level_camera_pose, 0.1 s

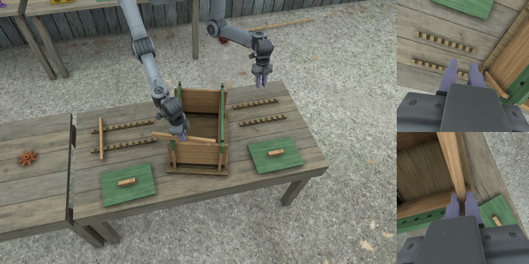R -69 1072 719, 17 98 -3, -15 0 -99, 13. L 333 1060 1043, 9 97 -25, -95 0 -32, 24. Base. Camera 1390, 0 82 57, 100 0 0
R483768430517598497485500401013 L583765511509597475405500468024 B500500500

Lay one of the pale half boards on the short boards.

R483768430517598497485499401000 B500500546
